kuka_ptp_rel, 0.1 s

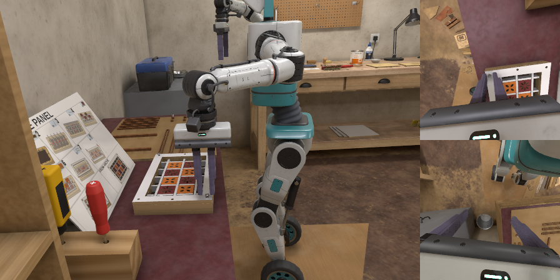R joints 135 54 -100 124 -54 98 -110, 310 -208 281, 0 0 -100, 0 100 0, 128. L joints 107 107 -104 58 85 -89 -126, 169 780 63, 0 0 -100, 98 20 0, 18. Torso joints 387. Base. Camera -19 1447 450, 23 -91 -35, -97 -23 -5

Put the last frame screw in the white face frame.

L: PTP_REL {A1 -0.40, A2 0.99, A3 1.21, A4 4.31, A5 -0.16, A6 -1.26, A7 3.21}
